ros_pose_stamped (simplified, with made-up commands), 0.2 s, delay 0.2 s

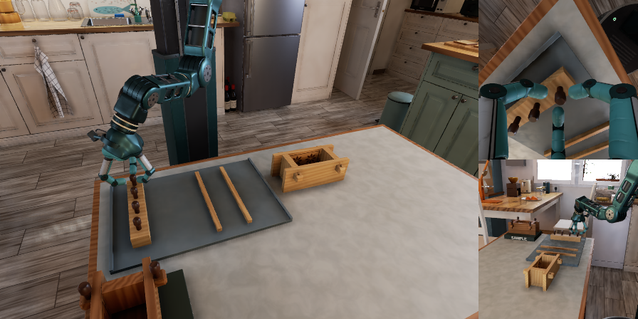R 280 -417 61, 0 0 -100, -3 100 0, 34, tips 0 -26 137, 22 13 136, -22 12 137. Base. Camera 899 -566 534, -62 53 -57, 64 77 2
pose: {position: {x: 0.2799, y: -0.4172, z: 0.0614}, orientation: {x: 0.014, y: -1.000, z: -0.001, w: 0.002}}
gripper: {position: 0.0338}
thumb: {thumb_x: 0.0000, thumb_y: -0.0255, thumb_z: 0.1365}
index: {index_x: 0.0217, index_y: 0.0125, index_z: 0.1365}
middle: {middle_x: -0.0216, middle_y: 0.0125, middle_z: 0.1366}
base: {forward: 0.0000, left: 0.0000, turn_left: 0.000}

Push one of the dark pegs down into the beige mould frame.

pose: {position: {x: 0.2786, y: -0.4150, z: 0.0603}, orientation: {x: 0.010, y: -1.000, z: 0.003, w: 0.000}}
gripper: {position: 0.0337}
thumb: {thumb_x: 0.0000, thumb_y: -0.0249, thumb_z: 0.1366}
index: {index_x: 0.0223, index_y: 0.0126, index_z: 0.1368}
middle: {middle_x: -0.0217, middle_y: 0.0128, middle_z: 0.1367}
base: {forward: -0.0001, left: 0.0000, turn_left: 0.000}
